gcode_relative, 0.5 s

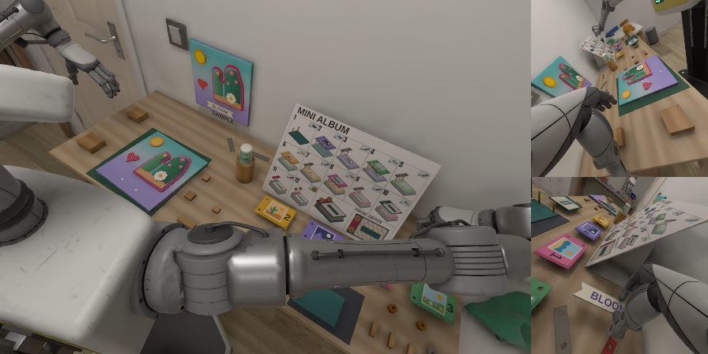R 431 -763 905, 0 0 -100, 47 88 0, 10, tips 17 33 122, 18 70 124, 7 48 70, -11 46 62. L 616 394 1006, 0 0 -100, 6 100 0, 104, tips 7 23 126, 25 -125 126, 6 -126 127, -11 -126 123. Base. Camera -44 -307 1562, 64 7 -76, 23 -97 10

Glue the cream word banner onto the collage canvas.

T1 G91 G1 X-78.4 Y24.0 Z19.5 A0.0 B0.0 C20.4 S0.0
